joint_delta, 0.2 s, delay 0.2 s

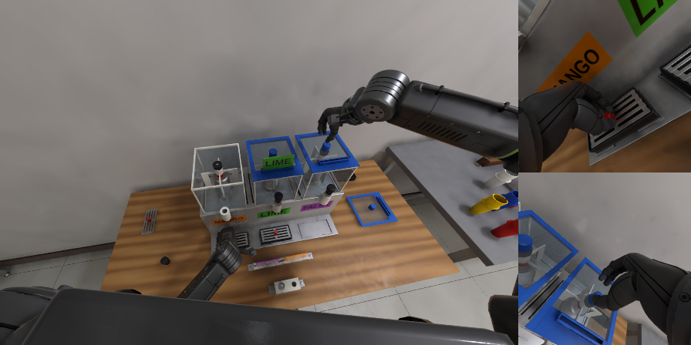R joints 96 51 -92 110 66 -64 50, 556 -161 424, 2 1 -100, 97 26 2, 25, tips 13 21 105, 20 59 105, 6 58 105, -9 34 56, -18 33 50. L joints -19 13 -31 107 -34 -62 62, 344 130 43, 4 3 -100, -95 -32 -5, 9, tips 13 -27 105, 20 -48 105, 5 -49 105, -9 -36 47, -18 -35 43. Torso joints 833. Base. Head 5 52. Camera 128 4 770, 62 5 -79, 8 -100 0

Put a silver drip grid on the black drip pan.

R585397495538544434647489t501506499i500496499m500496499r501500499l500500499 L492508503547513470479507t500503500i500497500m500497500r500501501l500500500 B500500500
